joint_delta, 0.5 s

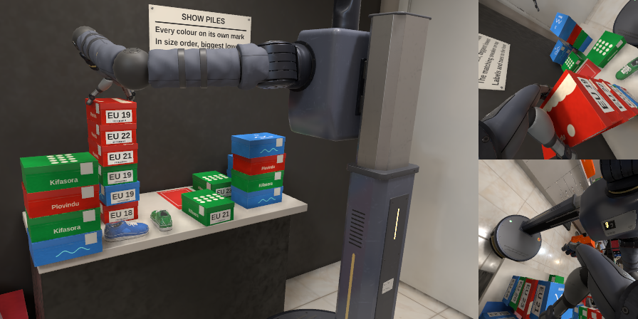R joints 67 63 -58 119 123 -94 -111, 364 -198 341, 21 34 -92, -94 34 -9, 96, tips 15 -26 115, 21 119 116, 4 119 118, -12 120 114, -28 115 94. L joints 79 66 -62 67 111 -83 -96, 588 460 376, 40 10 -91, -4 100 9, 96, tips 14 21 118, 20 -113 120, 4 -112 122, -12 -113 118, -28 -110 98. Torso joints 655. Base. Camera -664 855 508, 78 -57 -23, -58 -81 4

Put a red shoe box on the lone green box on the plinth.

R500499500500500500501500t499500500i500500499m500500500r500500500l500501499 L496500500498500503496499t501500500i501500500m500509503r500508503l500506505 B500500500
